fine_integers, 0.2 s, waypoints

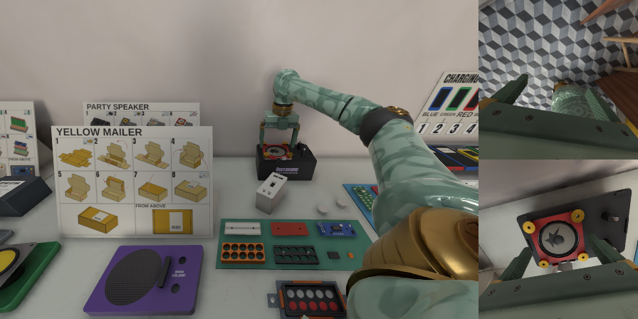R 507 -569 946, 1 1 -100, -69 -72 -1, 106. L 381 327 640, 0 0 -100, 17 -99 0, 110. Base. Head -44 34. Camera 185 -62 1269, 60 -58 -56, -69 -72 0
50668,-56933,94607,-29047,11715,-89,10618,38065,32653,64013,31253,2690,-25,11000,0,0,0,-7663,5930

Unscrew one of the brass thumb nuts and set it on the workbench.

50643,-56958,94596,-29155,11657,-107,10618,38053,32669,64015,31279,2553,85,11000,25,-14,14,-7657,5932
